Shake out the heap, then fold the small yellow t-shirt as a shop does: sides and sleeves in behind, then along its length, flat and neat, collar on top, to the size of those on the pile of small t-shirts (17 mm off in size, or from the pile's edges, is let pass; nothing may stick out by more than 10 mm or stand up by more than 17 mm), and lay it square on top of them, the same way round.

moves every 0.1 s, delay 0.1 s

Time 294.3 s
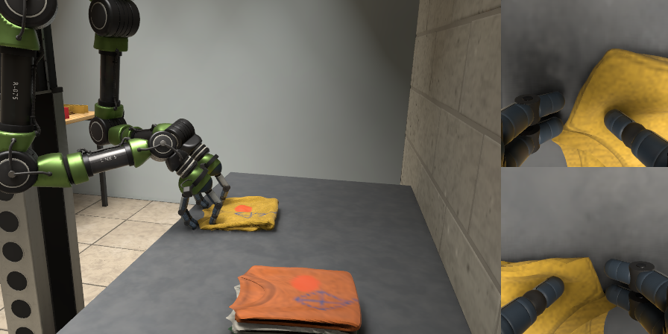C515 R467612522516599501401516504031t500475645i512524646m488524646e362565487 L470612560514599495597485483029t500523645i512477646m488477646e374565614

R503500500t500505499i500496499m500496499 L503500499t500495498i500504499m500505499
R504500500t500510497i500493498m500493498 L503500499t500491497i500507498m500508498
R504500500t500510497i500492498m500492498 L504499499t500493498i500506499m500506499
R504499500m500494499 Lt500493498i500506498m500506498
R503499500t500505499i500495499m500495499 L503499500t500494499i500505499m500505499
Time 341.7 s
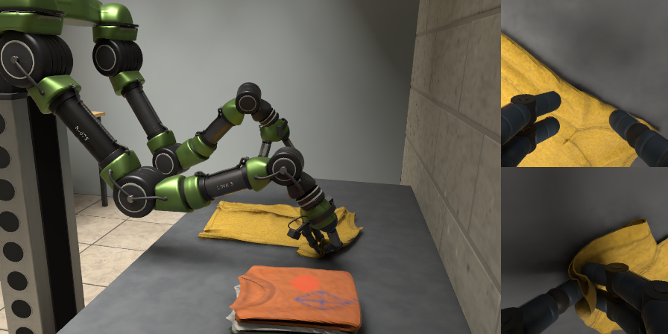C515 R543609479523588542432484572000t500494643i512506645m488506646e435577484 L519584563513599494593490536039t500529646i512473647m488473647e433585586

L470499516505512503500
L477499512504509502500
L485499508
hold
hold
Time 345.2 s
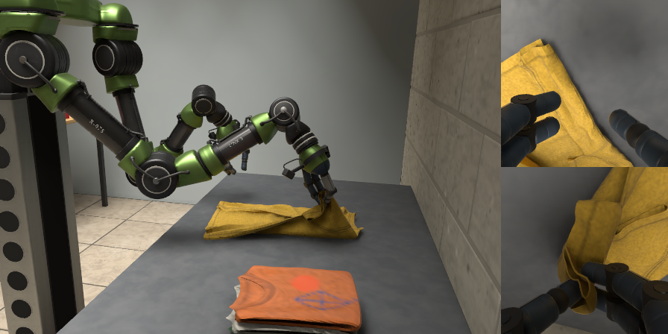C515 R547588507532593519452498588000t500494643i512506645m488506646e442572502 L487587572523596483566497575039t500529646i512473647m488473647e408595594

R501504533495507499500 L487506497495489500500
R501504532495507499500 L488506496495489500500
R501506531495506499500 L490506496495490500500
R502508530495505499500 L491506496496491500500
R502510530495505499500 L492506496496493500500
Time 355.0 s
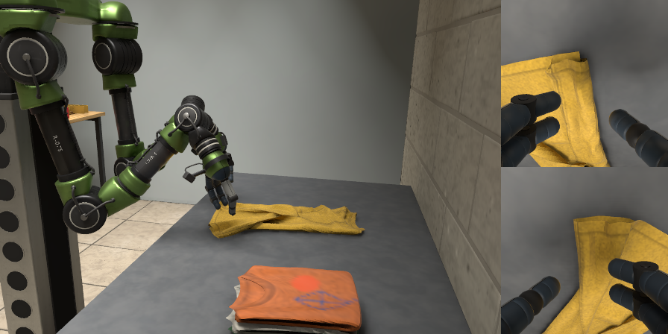C515 R484595508521596516445498584039t500471646i512528647m488527647e397594499 L479595567530593478544508590039t500529646i512473647m488473647e398596598

Re485479496 Le486477509
Re484476496 Le485475509
Re484475496 L499500500e485473509
Re484474496 Le486472509
Re485474496 Le487472508
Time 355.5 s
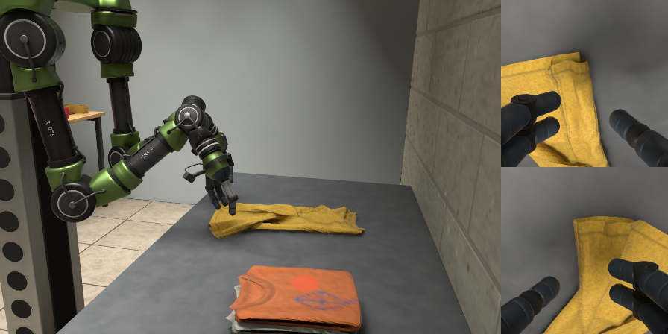C515 R484595508521596516445498584039t500471646i512528647m488527647e391586497 L479595567529593478544508590039t500529646i512473647m488473647e393587601

Re486474497 Le488473507
Re488476497 L499499500e490474506
Re490478498 Le491477505
R499499500e492481498 Le493481504
R499499500e494486499 L499499500e495485503
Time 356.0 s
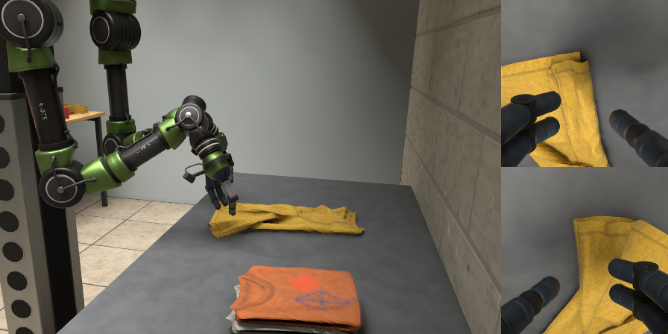C515 R484595508521596516445498584039t500471646i512528647m488527647e386577496 L479595566529593478544508589039t500529646i512473647m488473647e388577604

Re496490499 L499498500e497490502
hold
hold
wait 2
L500500499500499501500
L500501496501499502500t500499500
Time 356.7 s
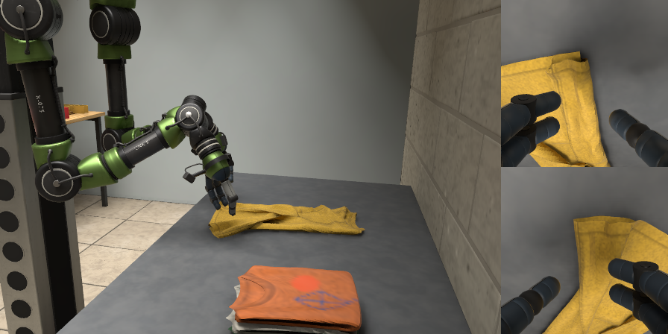C515 R484595508521596516445498584039t500471646i512528647m488527647e384573496 L479595566529593478544508590039t500529646i512473647m488473647e386573605

L501504493503499503500
L502506490504498504500t500498500i500501500m500501500
L503508488505498505500t500499500
L503510487506497506500t500499500
L503512487506497507500i500501500m500501500
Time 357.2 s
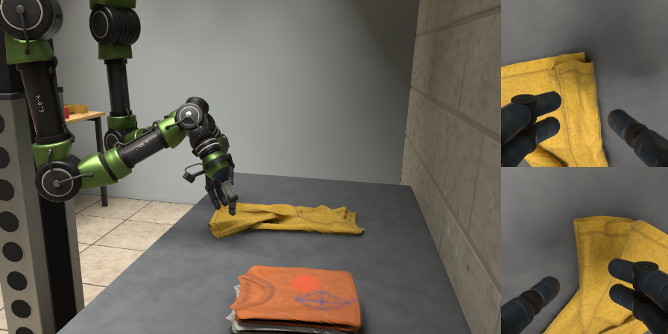C515 R484595508521596516445498584039t500471646i512528647m488527647e384573496 L480597564526595481542506591037t500527646i512473647m488473647e390573603

L503513487507497507500t500499500
L502515488506497507500i500501500m500501500
L501516490507497507500i500501500m500501500
L500517492506497506500
L500518493506498505500i500501500m500501500
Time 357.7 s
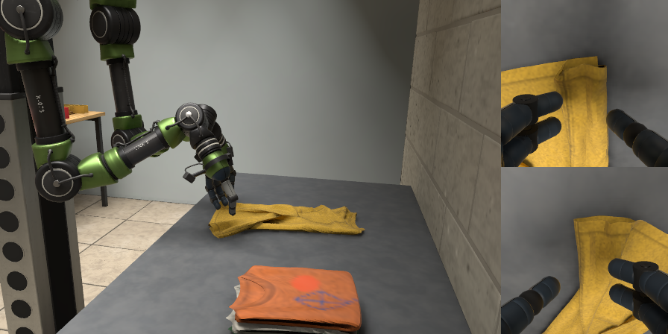C515 R484595508521596516445498584039t500471646i512528647m488527647e384573496 L481602559518598491538502593035t500526646i512474647m488474647e398572597

L499518494505498505500
L499517495504498504500
L499514496503498503500
L499512498502499502500
hold
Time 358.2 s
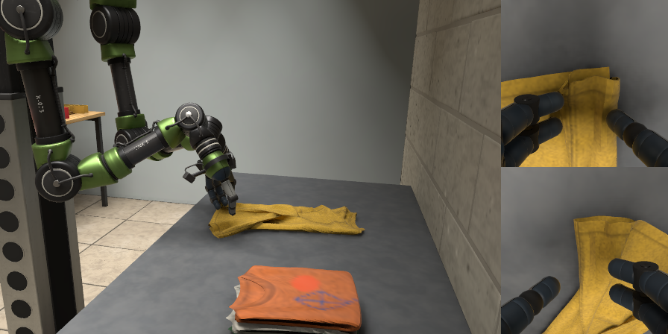C515 R484595508521596516445498584039t500471646i512528647m488527647e384573496 L481609557511599498535498594035t500526646i512475647m488475647e402572594

hold
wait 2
Lt500499500
Lt500495499i500503499m500503499
Lt500492498i500506499m500506499
Lt500490497i500508498m500508498
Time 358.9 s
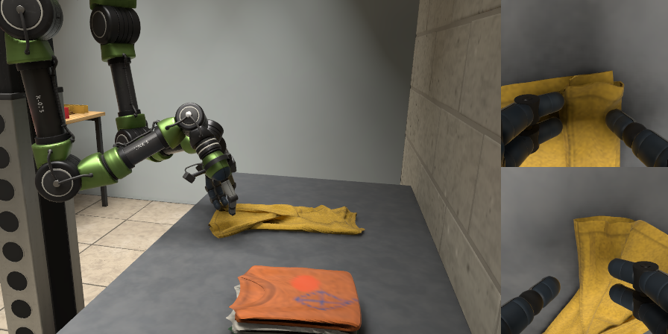C515 R484595508521596516445498584039t500471646i512528647m488527647e384573496 L481611557511599499535497594033t500525645i512476647m488475646e402572593

Lt500492498i500507499m500507499
Lt500494499i500506499m500506499
Lt500496499i500505499m500504499
Lt500496499i500504499m500504499
Li500504500m500504500
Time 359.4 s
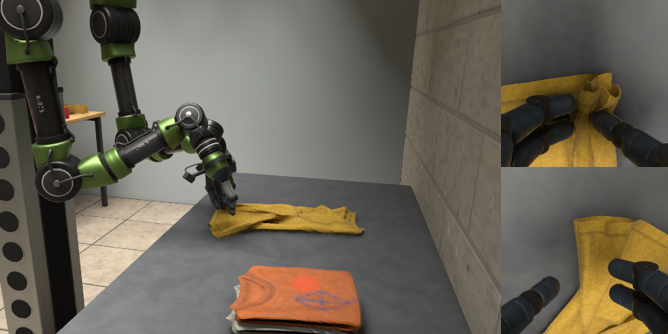C515 R484595508521596516445498584039t500471646i512528647m488527647e384573496 L481611557511599499535497594012t500514643i512485645m488485645e402572593

Lt500497500i500503500
hold
Lt500497500i500503500m500503500
Lt500497499
Lt500497499i500503499m500503499
Lt500497499i500503499m500503499
hold
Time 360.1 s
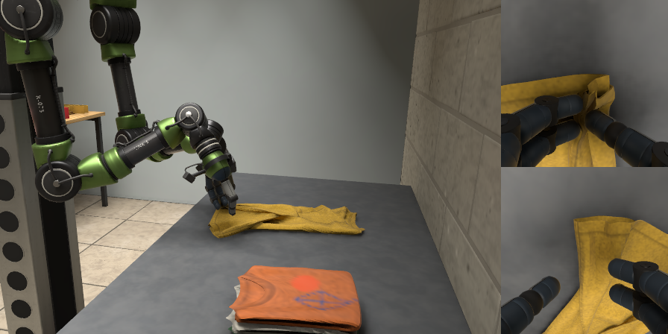C515 R484595508521596516445498584039t500471646i512528647m488527647e384573496 L481611557511599499535497594000t500508642i512491644m488491644e402572593

Lt500498500
Lt500498500m500502500
Li500502500
Li500503500m500502500
Lt500497499m500503499
Li500504499
hold
Lt500496499
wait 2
L499498500499500500500m500503500
L499497500498499500500
L499495500496499500500i500504498m500503499
L499493500494499499500t500496499i500505499m500503499
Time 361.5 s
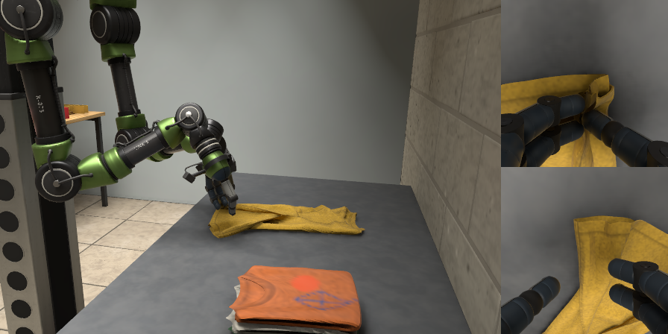C515 R484595508521596516445498584039t500471646i512528647m488527647e384573496 L481610557510599497534499594000t500507643i512492645m488493645e402572594

L499491499492498499500
L498491497491498499500m500503499
L498492496490498499500t500495498i500505498m500504499
L498495495490498499500i500506498
L498497493490498499500
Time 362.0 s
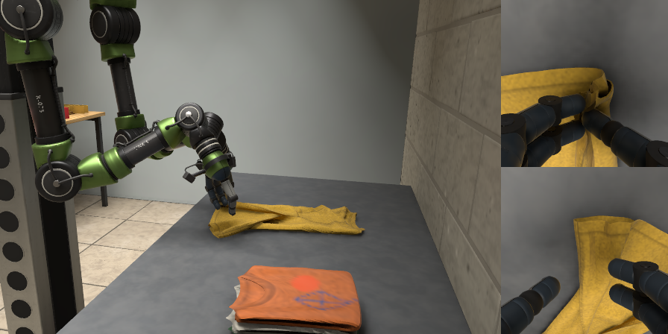C515 R484595508521596516445498584039t500471646i512528647m488527647e384573496 L480608556512599487532508594000t500507643i512492646m488494645e401572595

L497499492490497499500t500494498
L497500490489497500500
L497501489489497500500
L497503490491498500500m500504498
L497504491492498500500i500507497
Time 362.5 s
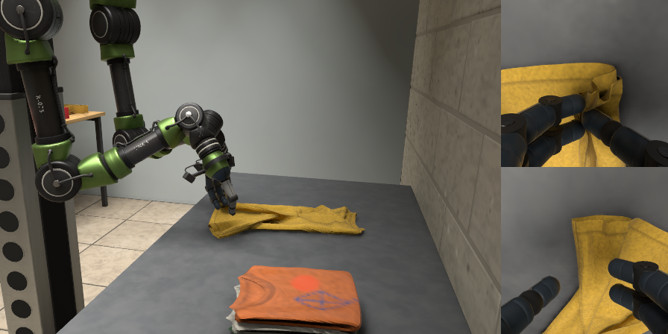C515 R484595508521596516445498584039t500471646i512528647m488527647e384573496 L480608552513596474529521593000t500507644i512492646m488494645e399572597

L498505493
L498505495496499501500
hold
hold
hold
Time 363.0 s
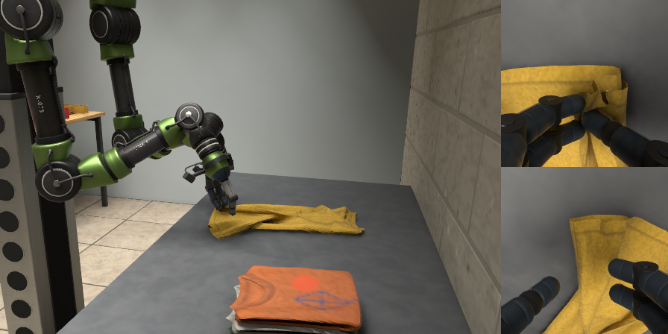C515 R484595508521596516445498584039t500471646i512528647m488527647e384573496 L479610549513594468527527592000t500507644i512492646m488494645e398572598

hold
L499499499499500500500
L498498498498500500500t500497498i500504498m500501499
L498497497497500500500t500504501i500498500m500496501
L498497496t500507501i500495500m500493501
L498497496498501500500t500512502i500490501m500489502
L498497495t500507501i500494500m500494501
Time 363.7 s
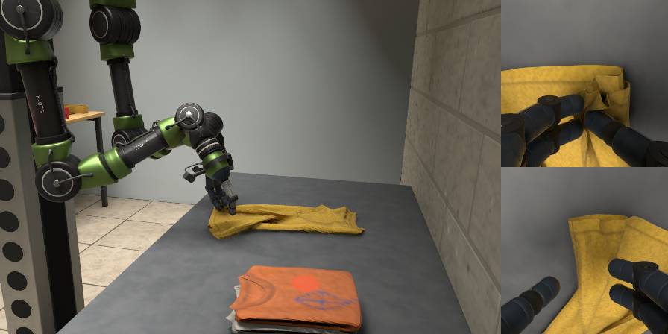C515 R484595508521596516445498584039t500471646i512528647m488527647e384573496 L479609548512593466527530592002t500510644i512491646m488491646e398573598

L498497495t500508500i500492500m500492500
L498497495t500504500i500496500m500496500
L498495496t500505500i500495500m500494500
L498492498t500504500i500496500
L498488500m500497500
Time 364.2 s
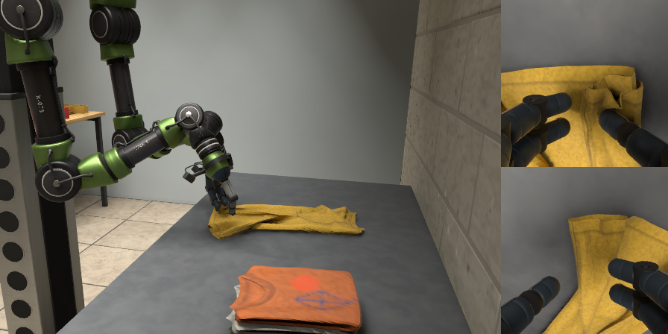C515 R484595508521596516445498584039t500471646i512528647m488527647e384573496 L478608546512593465528531591023t500521645i512481646m488481647e398572597

L499485501
L499487501m500499500
hold
L499496501
hold
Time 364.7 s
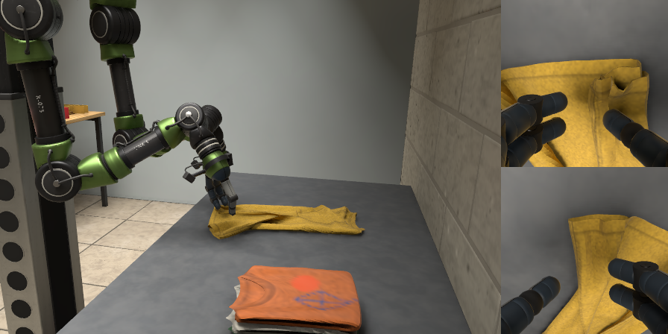C515 R484595508521596516445498584039t500471646i512528647m488527647e384573496 L478604546512593465528531591029t500524645i512478646m488478647e399572597

hold
hold
R499501500 L500498502500501499500
R499503500499500501500 L501496505501502498500m500501500
R498506500 L502494509502504498500m500501500
R498508500499500502500t500501500i500499500 L504492513503506497500
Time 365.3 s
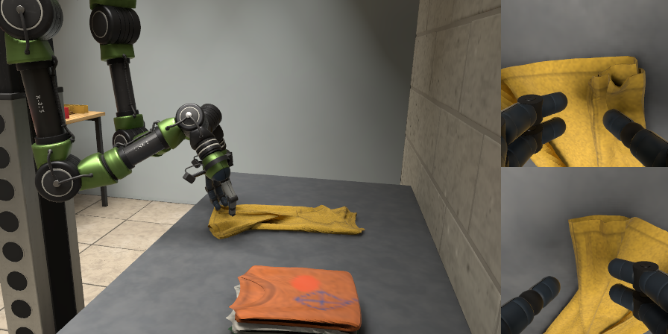C515 R484595508521597516446498584039t500471646i512528647m488527647e384573496 L479603547513593465529530591029t500524645i512478646m488478647e399572597

R498510500499501503500t500504499i500497499m500497499 L505491516503508496500t500497499i500503499m500503499
R498512500499501504500t500501500i500499500m500499500 L506489518504509496500t500500501i500501500m500501500
R498513500498501504500t500503500i500497500m500497500 L507489519505510495500t500497499i500502499m500503499
R498513500498500504500t500500501i500499500m500499500 L507489518505510495500t500501500i500499500m500499500
R499512500498500503500t500503500i500498500m500498500 L507490517505510495500t500499500i500500501
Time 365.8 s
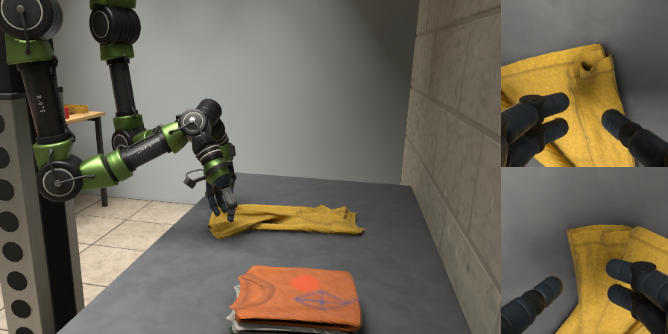C515 R483600508516598514446497584034t500474646i512525646m488525646e385573496 L482599554514594469542523588025t500522645i512479646m488480646e398573598

R499512500499500503500t500499500i500500501m500500501 L506491516505510495500t500501501i500498501
R499512501499500503500t500499500i500501500 L506492514505511495500t500498500i500501500m500502500
R499512501499500503500t500499500i500501500 L506493513505511495500t500499500i500502500m500501500
R499511500499500503500i500499500m500499500 L506493513505512495500t500497499i500503499m500501500
R500511500i500499500 L506493512504512495500t500499500i500502500
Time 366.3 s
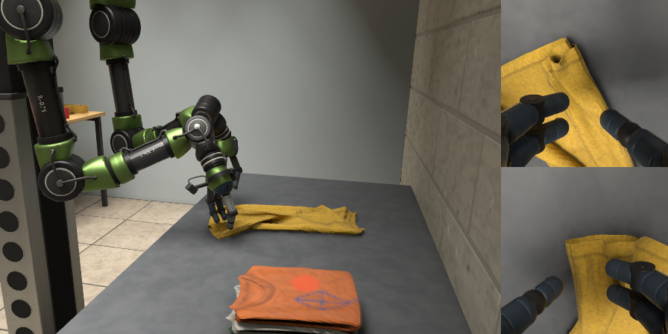C515 R483605508512598512446496584034t500474646i512525647m488525647e386573496 L484596559515595472554515583024t500521645i512480646m488480646e396573600

R500510500499500502500 L506494512504512495500t500498500m500501500
R499510500499500502500t500501500 L505495511504511495500t500499501m500501501
R499510500499501503500 L505495510505511495500t500498500i500502500m500501500
R499510500499501503500 L505495509505511495500t500499500i500501500m500501500
R499508500 L505496508505511496500
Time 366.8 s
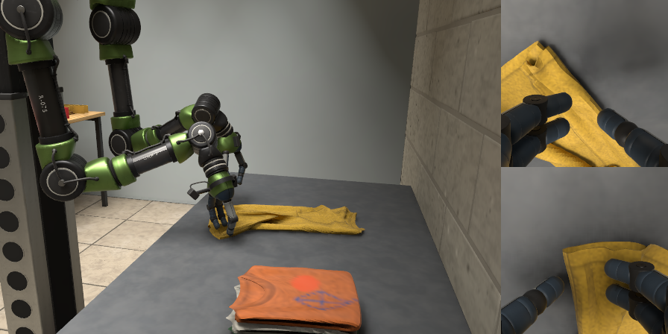C515 R483610508508599511447495585033t500475646i512525647m488525647e387573496 L487594564517595476568506573020t500519645i512482646m488481646e394573601

R499507500499500502500 L504497506504510496500t500501500
R500505500 L503498505503508497500
R500504500499500501500 L502498503502506497500
hold
hold
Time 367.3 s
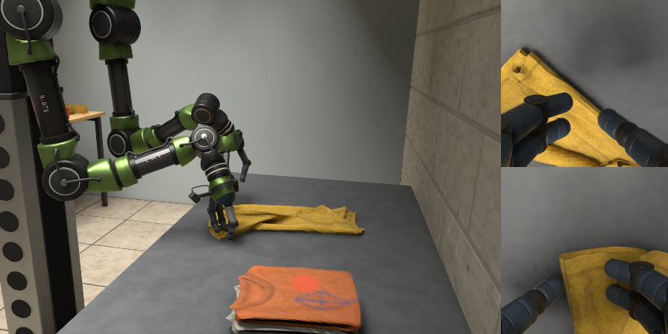C515 R483612508506599510447495585032t500475646i512525647m488524647e388573497 L488593566519596478575501566021t500520645i512482646m488482646e393573602

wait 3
R498500501t500502499i500498499m500498499
R498500502t500505499i500496499m500495499
R497500503t500508498i500494499m500493498
R497499504t500509497i500493498m500493498
R497499504t500507498i500494499m500494499
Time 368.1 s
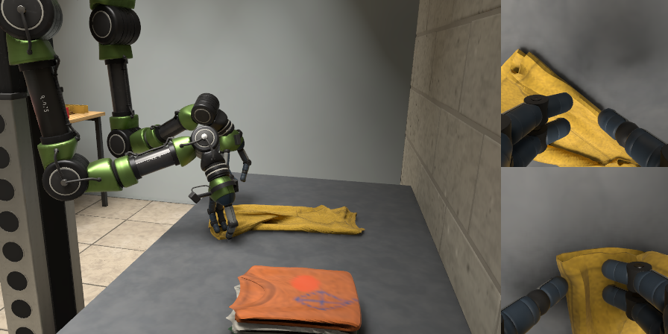C515 R483612508506599510447495585024t500479644i512521646m488520646e388573497 L489593566519596478576500565021t500520645i512482646m488482646e393573602

R497499504t500505499i500495499m500495499
R497499504t500503500i500496500
R497499504t500503500i500497500m500496500
R497499504t500503500i500497500
R497499503t500503500i500497500m500497500
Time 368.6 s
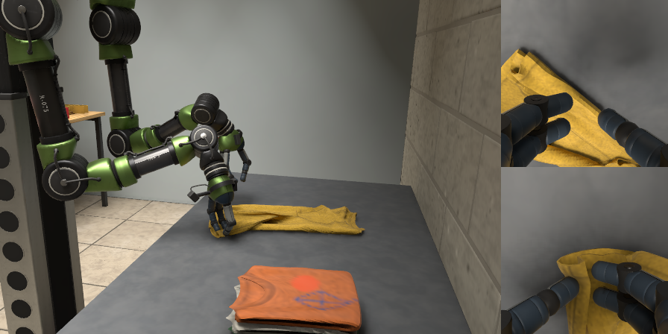C515 R482612510506599510447495585009t500488643i512514645m488513644e387573497 L489593566519596478576500565021t500520645i512482646m488482646e393573602

R496499503t500503499i500497499m500497499
R497499503t500503499i500497499m500497499
Ri500497500m500497500
Rt500502500m500498500
Ri500498500m500498500
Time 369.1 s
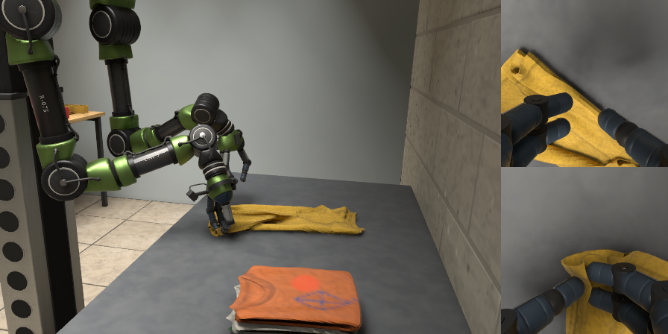C515 R481612511506599510447495585001t500492642i512510644m488509644e387573497 L489593566519596478576500565021t500520645i512482646m488482646e393573602

Rt500502500i500498500m500498500
Rt500502500m500498500
Rt500502500i500498500m500498500
Rt500503499m500497499
Rt500503499i500497499
R498499500m500497499
R498497500500501500500t500503499
R497495501501502499500m500497499
R497491501502504499500
R496489501502505498500
R495486502502507497500
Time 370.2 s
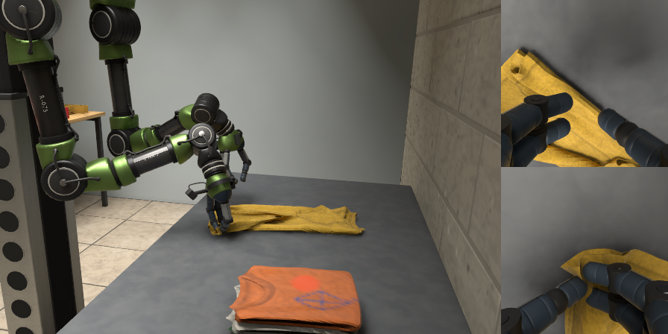C515 R480610511507599510449495586000t500494642i512507645m488507645e387573497 L489593566519596478576500565021t500520645i512482646m488482646e393573602

R494486502503508497500
R494487504503509497500
R493489506502510498500
R494490509502510499500
R494491511501511500500
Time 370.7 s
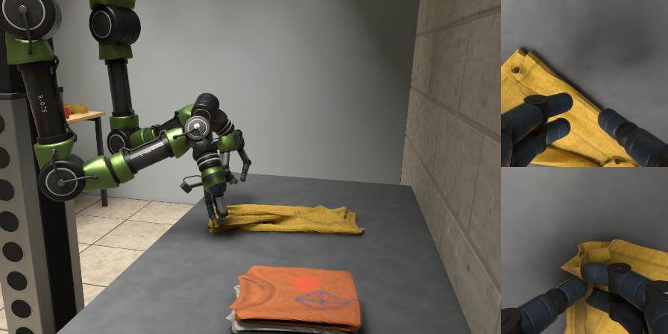C515 R479606513512598513458493591000t500494642i512507645m488507645e385573497 L489593566519596478576500565021t500520645i512482646m488482646e393573602

R495493514501511500500
R495495516501511499500
R495497517501510499500
R496499517502510500500
R496501517502510500500
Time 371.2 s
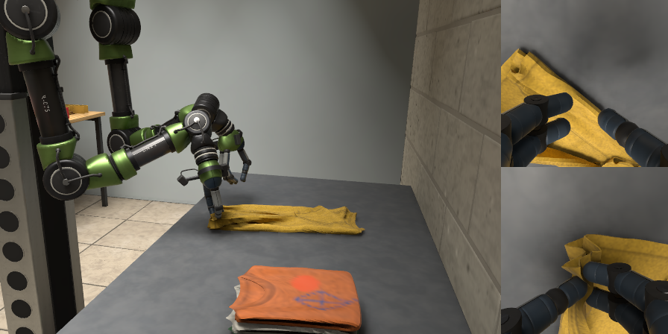C515 R477603518515598512472492596000t500494642i512507645m488507645e387573498 L489593566519596478576500565021t500520645i512482646m488482646e393573602

R497503517502510500500
R497505517501509500500
R498507516501509500500
R498508515501507501500
R499509512501506501500
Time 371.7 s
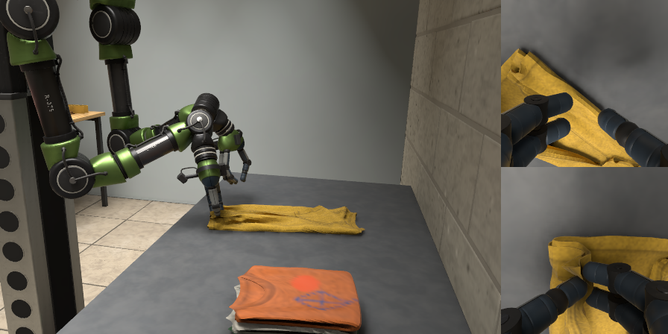C515 R476605524516598512484490598000t500494642i512507645m488507645e389572500 L489593566519596478576500565021t500520645i512482646m488482646e393573602

R499508509
R499507506501502500500
hold
R499502502
hold
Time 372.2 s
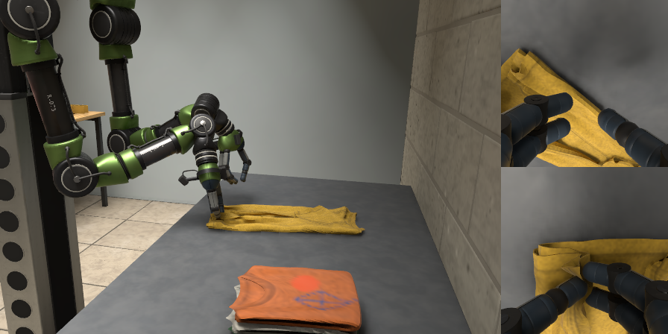C515 R476608528516598512490489599000t500494642i512507645m488507645e390572501 L489593566519596478576500565021t500520645i512482646m488482646e393573602

hold
hold
R499499502502500500500
R499499503504500500500t500500501i500499500m500499500
R498499505505500500500t500495502i500504501m500504501
R498499507506499499500t500490503i500508502m500508502
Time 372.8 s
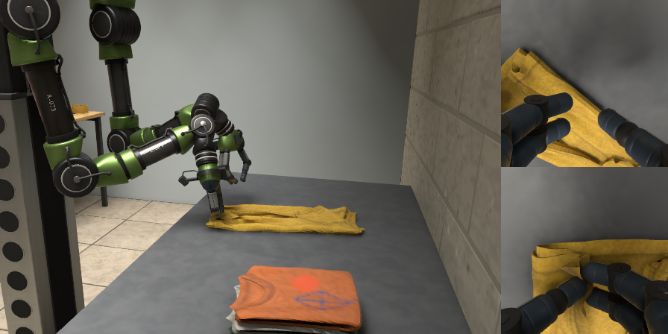C515 R476608529516598514490488599000t500493643i512507645m488507645e390572501 L489593566519596478576500565021t500520645i512482646m488482646e393573602

R498499509508499499500t500488502i500510502m500510502
R499498510509498499500t500494501i500506501m500506501
R499498511509498499500t500493500i500507500m500507500
R499498513509499500500t500496500i500504500m500504500
R499499515506499500500t500496500i500504500m500504500
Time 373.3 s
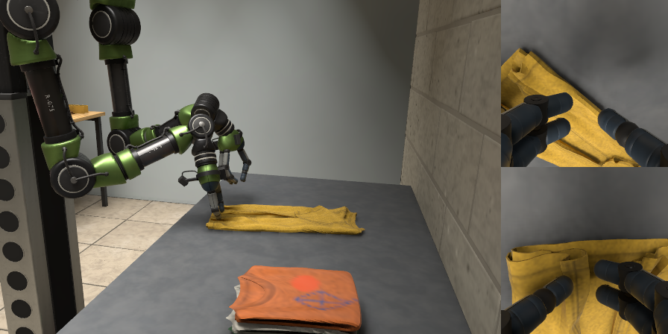C515 R476608532517596524488478597018t500482645i512517646m488517647e389572500 L489593566519596478576500565021t500520645i512482646m488482646e393573602

R500498517
R500494513
R500489508
R500484502
R500481499
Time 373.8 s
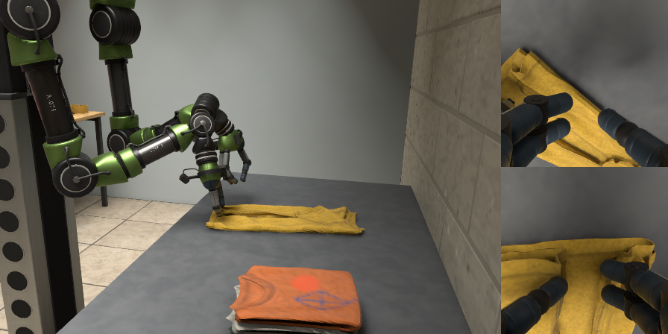C515 R476606538517594529487473595026t500478645i512521647m488521647e390572501 L489593566519596478576500565021t500520645i512482646m488482646e393573602

R501482497499497499500
R502484496498494497500t500501500i500499500m500499500
R502487495497491496500
R503489494496489495500
R504490492496488495500
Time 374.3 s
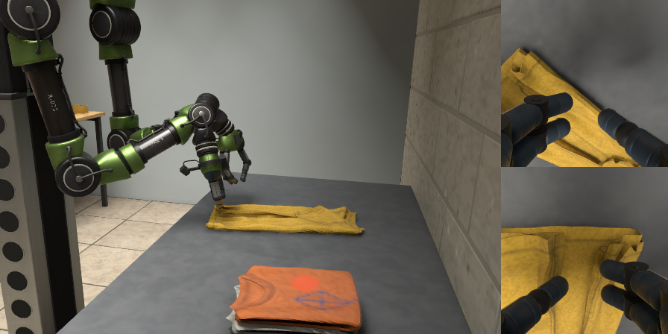C515 R477600537517594528482475595025t500478645i512520647m488520647e391572501 L489593566519596478576500565021t500520645i512482646m488482646e393573602

R505492490496488495500m500499500
R506492488495487495500t500504499i500497499m500497499
R506493487495487495500t500501500i500500501m500499500
R507493486495487495500t500503499i500498499m500497499
R507494486495487494500t500499500i500501500m500501500
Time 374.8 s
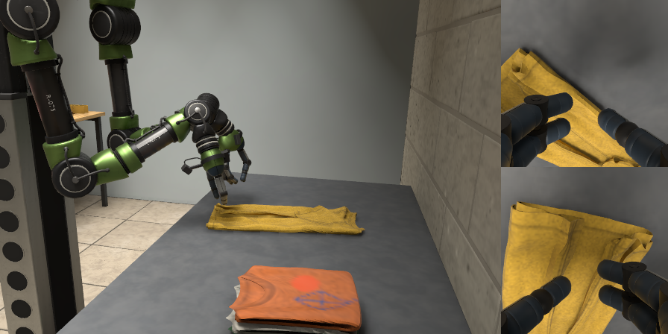C515 R479597533519595526465482592021t500481645i512519646m488518646e390572500 L489593566519596478576500565021t500520645i512482646m488482646e393573602

R506494486495487494500t500502499i500498499m500498499
R505495486495487494500t500500501i500499501m500500501
R505496487495487495500t500501500i500499500m500499500
R505496487495488495500t500501501i500498501m500499501
R504496488494488495500t500502500i500498500m500498500
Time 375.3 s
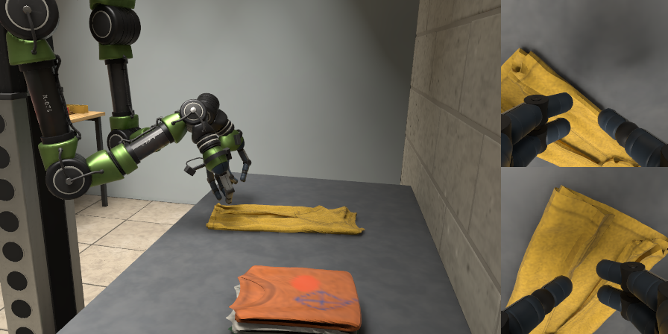C515 R482595527521595523448491585019t500481645i512518647m488517646e387573498 L489593566519596478576500565021t500520645i512482646m488482646e393573602

R503496488494488495500i500498500
R503497489493488495500t500503499i500497499m500498499
R503497489493488495500t500501500i500498500m500499500
R503497489493488495500t500502499i500498499m500498499
R502498489494488496500t500505499i500496499m500496499
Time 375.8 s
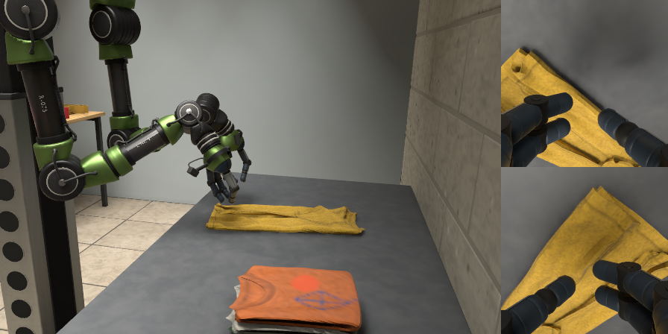C515 R484594523523595519435501576014t500484645i512515646m488515646e384573497 L489593566519596478576500565021t500520645i512482646m488482646e393573602

R501499492495491497500t500499500i500501500m500501500
Rt500501500i500499500m500499500
Rt500498501i500502501m500501501
hold
hold
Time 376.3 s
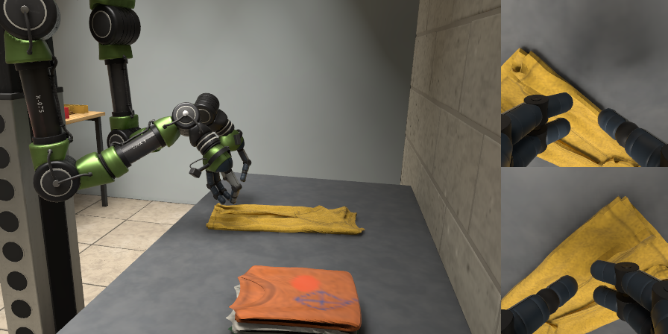C515 R484593520525596516427508568011t500486645i512514646m488514646e382573496 L489593566519596478576500565021t500520645i512482646m488482646e393573602

R499499500
hold
R499499500500500499500 L498500499501501499500t500496499i500502500m500502500
R498499501499499499500i500499500 L498500497502502499500t500498500i500501500
R497499501497497498500 L496500495503504497500t500497500i500502500
R496499502495495497500 L495499493505505496500t500500501
R496500502494494495500t500503499i500497499m500497499 L494499491506507494500t500498500i500502500m500502500
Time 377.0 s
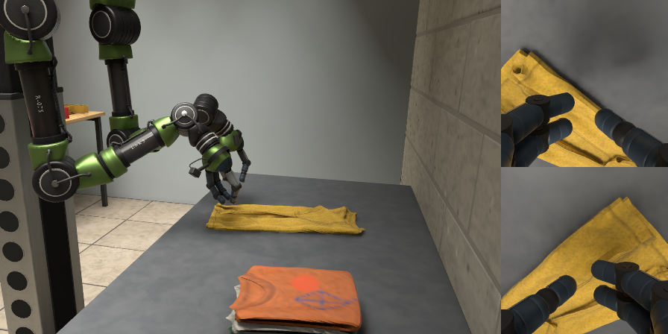C515 R484593520526596514426510566012t500485645i512514647m488514647e381573496 L488594565520596479578497563016t500517645i512484646m488483646e392573602

R495500502493493495500t500501500i500499500m500498500 L493500489507508493500t500499500i500501500
R495501502493493494500t500502499i500498499m500498499 L493500489507509493500t500497499i500502500
R495501502492492494500t500500501i500500501m500499501 L493501489508509493500t500499500i500499500m500499500
R495502502492492494500t500501500i500498500m500499500 L493501490508509493500t500497499i500502499m500502499
R494502502492492494500t500501501i500499501 L493502490508509493500t500500501i500501500m500502500
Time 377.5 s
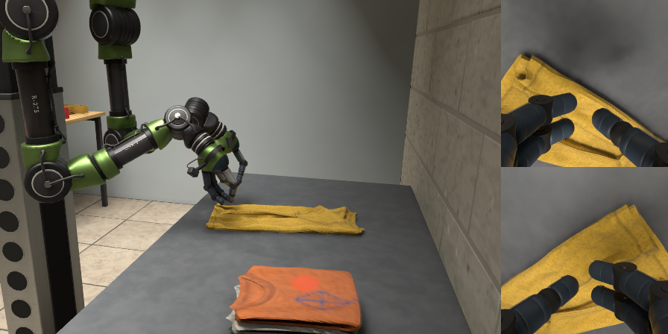C515 R483594521532595508421522558009t500487645i512512646m488512646e377573494 L486594561527595486583485553013t500515645i512485646m488485646e389573604

R495502502493492494500t500502499i500498499m500498499 L494502490508509492500t500498500i500502500
R495502502493492494500t500501500i500499500m500499500 L494502491508509492500t500500501
R495503502493492494500 L494503491508509493500t500498499
R495503502492493494500t500499500i500501500m500501500 L494503492508509493500t500494498i500503499m500503499
R495504502492493494500t500502499i500498499m500498499 L494504492507509493500t500499499i500499500m500500501
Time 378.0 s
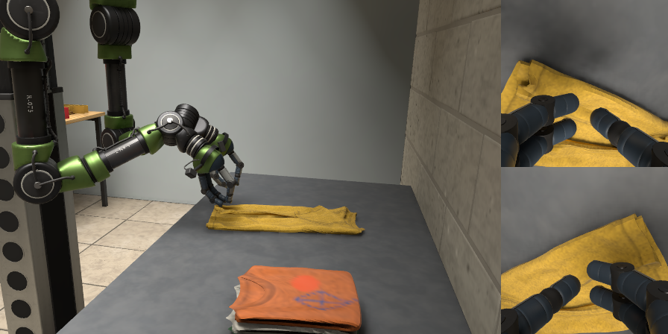C515 R481595521538592502418533546006t500488645i512511646m488511646e372573491 L484595558535594493587471541009t500513645i512487646m488487646e386573606

R495504501492493494500t500501500i500499500m500499500 L494504493507509493500t500497499i500502499m500502499
R495504501492492495500t500502500i500498500m500499500 L494504494507509492500t500502501i500499501m500499500
R495504501492492495500t500501501m500499501 L494504494508509492500t500498500i500502500m500502499
R496505501492492494500t500503501i500496501m500496501 L494505495508509492500t500502501i500498501m500499501
R496506501492492494500t500504500i500496500 L495505496508509493500t500498500i500501500m500502500
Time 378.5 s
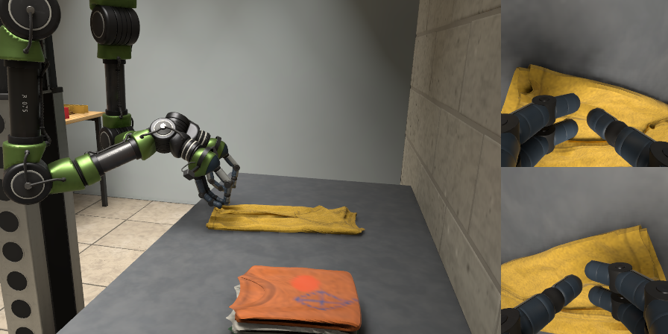C515 R480596521545589496416543534003t500490645i512509646m488510646e367572488 L482596555543590498587459527005t500510644i512488646m488488646e383573610

R496506501493492494500t500505500i500496500m500495500 L495506497508509493500t500499501i500502501m500501501
R496506501493492494500t500503499i500497499m500497499 L495506497508509493500t500497501i500504501m500504501
R496506501493492494500t500506498i500495498m500495498 L495507498508509493500t500496500i500505500m500504500
R496506501493493494500t500509496i500492497m500493497 L495507498507509493500t500496500i500506500m500506500
R496508501494494496500m500493497 L496509499506507494500t500498499i500502499m500502499
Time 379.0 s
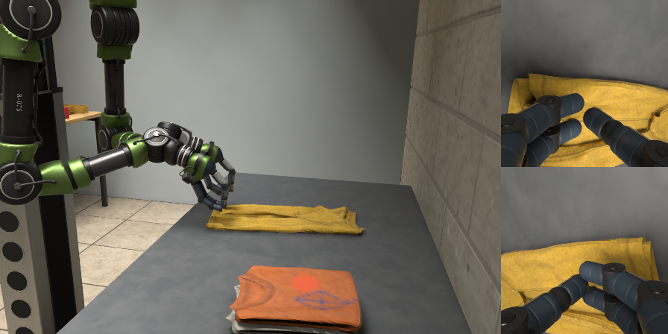C515 R479599522552585493417553520000t500495645i512504646m488505646e363572485 L481599554552586502585449511000t500507645i512492647m488492647e380572614

R496511501496496497500t500502499i500498499m500498499 L496511499t500496498i500504498m500504498
R496516501t500501500i500499500 L497515500t500492496i500506497m500506497
R497520500 L497519500501501499500t500491496i500507497m500507497
R497523500 L497522500t500495499i500504499m500504499
R497522500i500498499 L497522500t500500501i500501500m500501500
